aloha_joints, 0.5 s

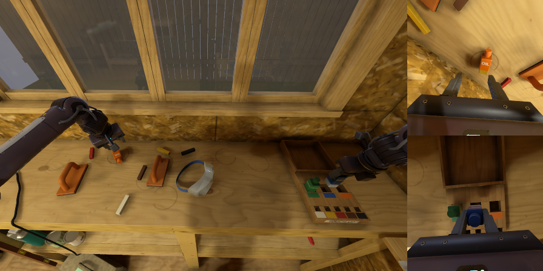R joints 94 87 -99 95 -70 -3 99, 470 -503 1132, 26 -1 -97, -2 -100 0, 32. L joints 66 53 -60 73 -72 -31 -44, 642 396 1123, 40 15 -91, -59 80 -13, 56. Torso joints 930. Base. Head 0 43. Camera 139 -1 1646, 73 0 -69, 0 -100 0
[1.155, 0.917, -1.056, 1.271, -1.263, -0.533, -0.772, 0.51, 1.645, 1.514, -1.725, 1.654, -1.227, -0.047, 1.724, 0.29, 0.930, 0.000, 0.000, 0.000, -0.001, 0.751]

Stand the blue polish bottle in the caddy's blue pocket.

[1.148, 0.909, -1.142, 1.184, -1.148, -0.568, -0.913, 0.51, 1.765, 1.506, -1.930, 1.648, -1.137, -0.046, 1.725, 0.25, 0.930, 0.000, 0.000, 0.000, -0.001, 0.751]
